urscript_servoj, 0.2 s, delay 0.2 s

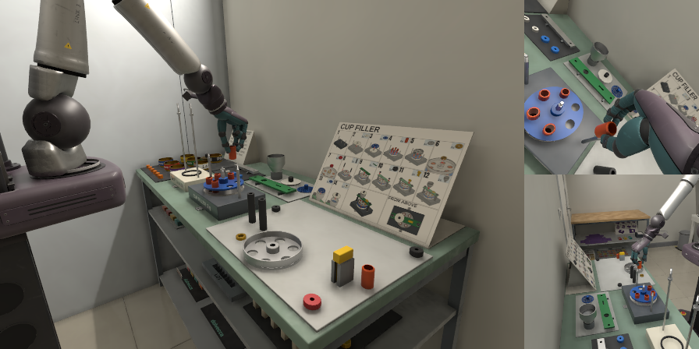R joints 29 16 27 122 -14 7 2, 498 -10 216, -1 -2 -100, 100 8 -1, 17, tips 15 29 124, 23 60 125, 6 60 125, -10 43 56, -22 42 50. Torso joints 687. Base. Camera -37 -737 382, 64 71 -28, 73 -68 -5
servoj([0.5136, 0.2855, 0.4667, 2.1321, -0.2392, 0.1261, 0.0350])
rq_move(211)
set_thumb([0.015, 0.029, 0.124])
set_index([0.023, 0.060, 0.125])
set_middle([0.006, 0.060, 0.125])
set_ring([-0.010, 0.043, 0.056])
set_little([-0.022, 0.042, 0.050])
set_torso([0.687])
set_base([0.000, 0.000, 0.0000])

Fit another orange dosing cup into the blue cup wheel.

servoj([0.2318, 0.4358, 0.2729, 2.1111, -0.2970, -0.0166, 0.0823])
rq_move(252)
set_thumb([0.015, 0.038, 0.122])
set_index([0.023, 0.055, 0.124])
set_middle([0.006, 0.055, 0.123])
set_ring([-0.011, 0.043, 0.056])
set_little([-0.021, 0.041, 0.051])
